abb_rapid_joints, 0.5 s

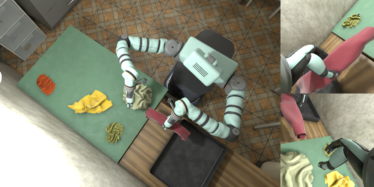R joints 103 87 -44 109 120 -95 55, 597 -236 164, 0 0 -100, 91 42 0, 40, tips 13 13 104, 18 66 105, 4 66 105. L joints 126 47 -66 105 112 -120 125, 584 10 133, 0 0 -100, -100 0 0, 40, tips 13 -4 104, 18 -56 106, 4 -57 106. Torso joints 39. Base. Camera 748 -54 1245, -20 -15 -97, -57 82 -1
T_ROB_R: MoveAbsJ [103.3,86.7,-43.8,108.9,120.5,-94.5,54.9], vmax, fine, tool0;
T_ROB_R: g_MoveTo 40.3;
T_ROB_R: Set_thumb [12.5,13.0,104.2];
T_ROB_R: Set_index [17.8,65.8,105.3];
T_ROB_R: Set_middle [3.8,65.9,105.2];
T_ROB_L: MoveAbsJ [125.9,46.9,-65.7,105.4,111.7,-120.5,124.7], vmax, fine, tool0;
T_ROB_L: g_MoveTo 40.3;
T_ROB_L: Set_thumb [12.9,-3.8,104.3];
T_ROB_L: Set_index [17.6,-56.4,105.7];
T_ROB_L: Set_middle [3.9,-56.8,105.5];
Set_torso [39.0];
Set_base [0.0,0.0,0.0];

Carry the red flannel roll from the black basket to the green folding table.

T_ROB_R: MoveAbsJ [103.1,86.8,-43.7,108.9,120.5,-94.3,54.7], vmax, fine, tool0;
T_ROB_R: g_MoveTo 40.4;
T_ROB_R: Set_thumb [12.6,12.9,104.2];
T_ROB_R: Set_index [17.8,66.1,105.2];
T_ROB_R: Set_middle [3.8,66.0,105.2];
T_ROB_L: MoveAbsJ [126.0,46.8,-65.7,105.2,111.7,-120.5,124.7], vmax, fine, tool0;
T_ROB_L: g_MoveTo 25.5;
T_ROB_L: Set_thumb [13.8,-21.8,103.3];
T_ROB_L: Set_index [17.2,-46.4,103.0];
T_ROB_L: Set_middle [4.0,-50.2,103.2];
Set_base [-1.4,-51.3,0.0];
